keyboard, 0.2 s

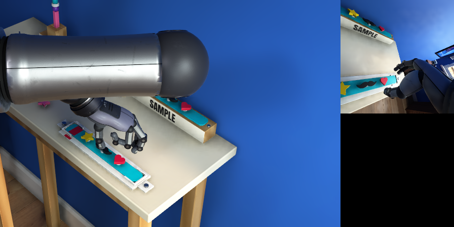R -53 751 788, 0 100 1, 100 0 -2, 49, tips 13 9 104, 20 70 105, 5 71 105, -8 34 55. Base. Camera 1612, 4 65 76, 100 -6 0

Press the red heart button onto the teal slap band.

> a5 r27 s5
